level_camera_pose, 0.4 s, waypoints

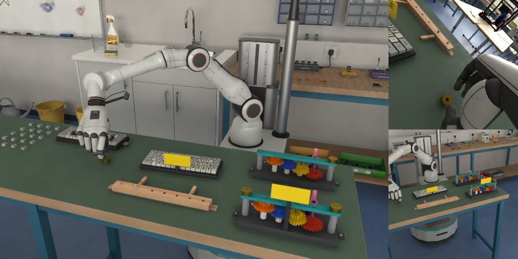R -350 638 1155, 0 100 -3, 7 -3 -100, 22, tips 24 36 154, 24 97 156, 9 62 105, -14 57 94, -30 56 85. Base. Camera 1513, 0 41 91, 100 0 0
R412660539500600497507497400022t500500500i500500500m500500500r500500500l500500500 B500500500

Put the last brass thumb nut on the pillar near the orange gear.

R413666538500600497507497400022
